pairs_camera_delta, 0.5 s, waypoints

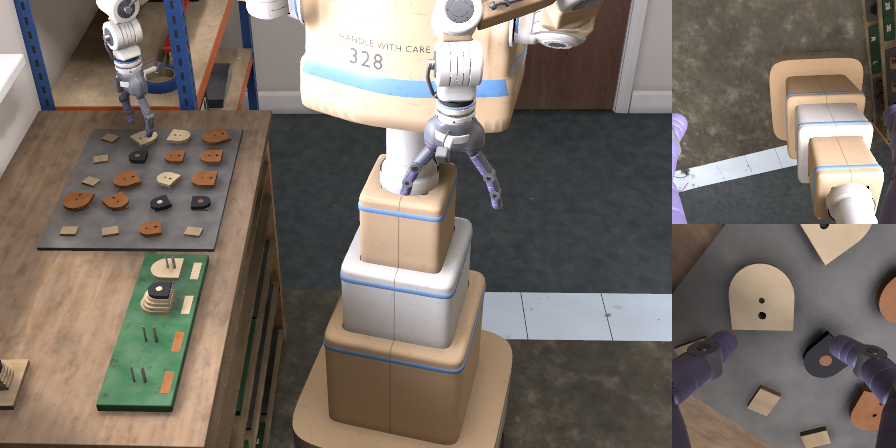R -457 -231 2203, 3 79 61, 64 45 -62, 61, tips 0 -39 146, 0 38 147. L 185 -48 1521, 3 79 61, -96 -15 25, 126, tips 0 75 146, 0 -74 147. Base. Camera 2022, -3 -79 -61

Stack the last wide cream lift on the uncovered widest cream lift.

R: position x=-3 y=+1 z=+26 rotation rx=+0.3 ry=-0.7 rz=-0.6 grip=-1 thumb thumb_x=+0 thumb_y=+0 thumb_z=+0 index index_x=+0 index_y=+0 index_z=+0 | L: position x=+0 y=+1 z=+0 rotation rx=+0.1 ry=+0.0 rz=+0.0
